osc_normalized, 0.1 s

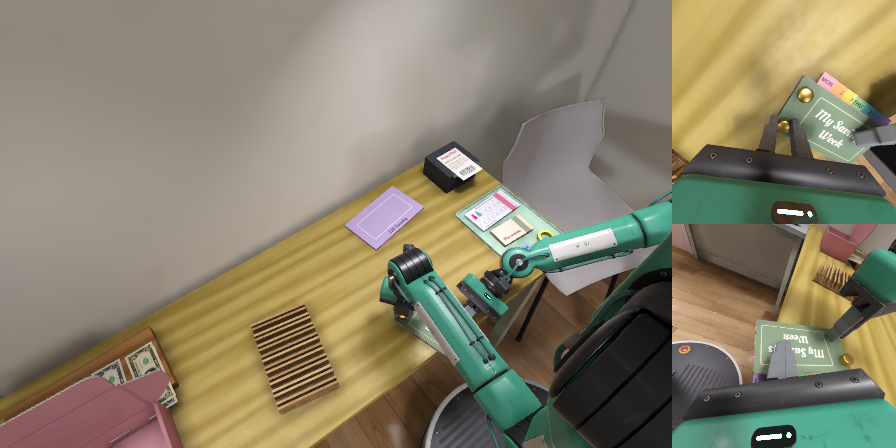R 337 63 29, 0 87 -49, 87 24 43, 0. L 433 133 29, 1 0 -100, -81 -59 -1, 19. Base. Camera 134 478 983, 52 -31 -80, -59 -81 -6

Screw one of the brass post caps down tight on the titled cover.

[0.000, 0.000, 0.000, 0.000, 0.000, 0.000, 1.00, 0.001, -0.004, 0.003, 0.001, 0.002, -0.208, 1.00, 0.000, 0.000, 0.000]
